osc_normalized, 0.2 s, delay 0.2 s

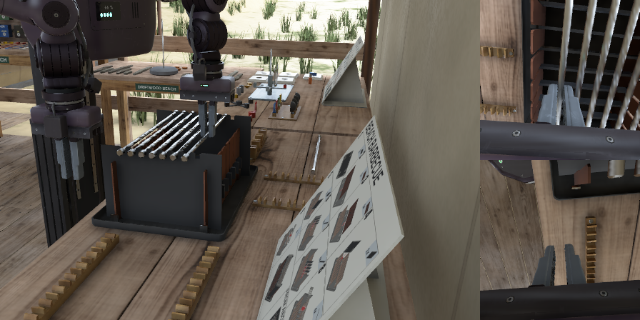R 305 -280 142, 0 0 -100, 92 40 0, 12. L 376 22 163, 0 0 -100, -91 -40 0, 7. Base. Camera 1006 -745 457, -54 77 -34, 81 58 2

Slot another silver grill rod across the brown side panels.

[0.000, 0.000, 0.000, 0.000, 0.000, 0.000, 0.78, 0.002, 0.000, 0.000, 0.001, 0.000, -0.008, 0.59, 0.000, 0.000, 0.000]
